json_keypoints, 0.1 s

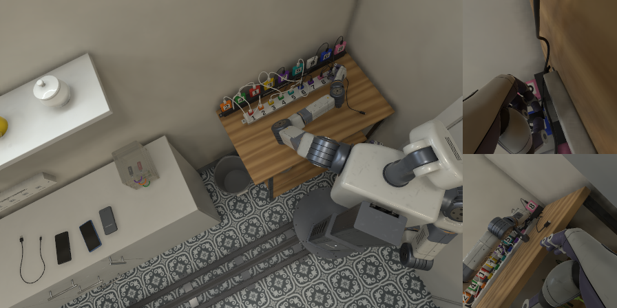R 291 11 842, -3 100 2, 100 3 2, 96, tips 15 -12 123, 21 106 124, 4 106 125, -13 107 122, -28 104 102. L 654 337 867, 53 77 -36, -83 55 -6, 0, tips 15 -36 105, 18 -58 109, 7 -45 63, -10 -43 56, -22 -42 51. Base. Camera -323 255 2256, 23 25 -94, 42 -90 -13
{"right": {"points": [295.4, -108.9, 839.1, 233.3, 9.0, 840.9, 349.2, 13.0, 842.8], "thumb": [15.0, -12.0, 123.1], "index": [21.1, 105.7, 124.2], "middle": [4.0, 106.3, 125.3], "ring": [-12.5, 106.7, 121.6], "little": [-28.1, 104.4, 102.2]}, "left": {"points": [590.1, 245.5, 910.2, 645.4, 343.0, 866.0, 662.2, 331.8, 867.2], "thumb": [15.0, -36.4, 104.9], "index": [18.1, -58.3, 109.3], "middle": [6.8, -44.9, 63.0], "ring": [-9.8, -42.9, 56.3], "little": [-21.5, -41.6, 51.0]}, "base": [0.0, 0.0, 0.000]}

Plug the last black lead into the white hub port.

{"right": {"points": [296.3, -108.1, 838.9, 234.2, 9.8, 840.7, 350.1, 13.9, 842.3]}, "left": {"points": [589.4, 245.9, 909.7, 644.5, 343.2, 865.1, 661.1, 332.1, 866.0], "thumb": [18.0, -34.4, 104.9], "index": [19.1, -58.3, 106.3], "middle": [6.8, -44.9, 69.0], "ring": [-9.8, -41.9, 60.3], "little": [-20.5, -39.5, 56.0]}, "base": [-0.1, 0.0, 0.000]}
